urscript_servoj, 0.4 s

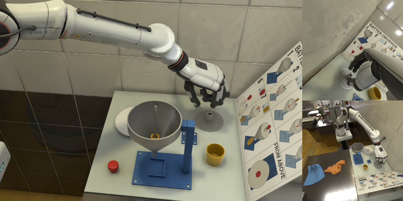R joints -29 45 73 -51 34 51, 795 345 927, 11 0 -99, 99 1 11, 29, tips 21 41 177, 34 92 178, 9 92 178, -14 57 94, -30 56 84. Torso joints 517. Base. Camera 623 -410 1621, -1 74 -67, 100 0 -1
servoj([-0.5091, 0.7786, 1.2810, -0.8826, 0.5866, 0.8941])
rq_move(200)
set_thumb([0.021, 0.041, 0.177])
set_index([0.034, 0.092, 0.178])
set_middle([0.009, 0.092, 0.178])
set_ring([-0.014, 0.057, 0.094])
set_little([-0.030, 0.056, 0.084])
set_torso([0.517])
set_base([0.000, 0.000, 0.0000])

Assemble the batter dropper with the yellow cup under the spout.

servoj([-0.4926, 0.8165, 1.2185, -0.9133, 0.6432, 0.9231])
set_index([0.034, 0.091, 0.178])
set_ring([-0.014, 0.057, 0.093])
